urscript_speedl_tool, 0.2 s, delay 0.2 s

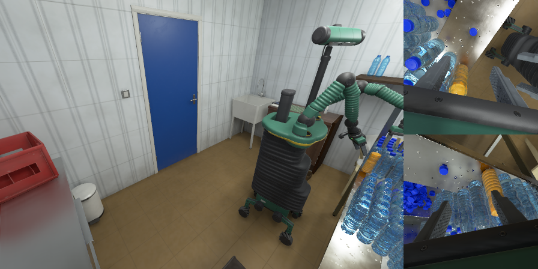R 1177 660 1023, 58 81 -8, 13 0 99, 70. L 1289 583 951, 0 100 0, -88 -1 47, 70. Base. Camera 891, 1 47 88, 100 -2 0

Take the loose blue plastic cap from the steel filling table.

speedl(in_tool([0.075, 0.073, 0.119, -0.08, -0.65, -0.10]), a=5) # right
rq_move(93) # right
speedl(in_tool([0.039, 0.021, 0.218, 0.04, 0.00, -0.64]), a=5) # left
rq_move(93) # left
set_base([0.000, 0.000, 0.00])
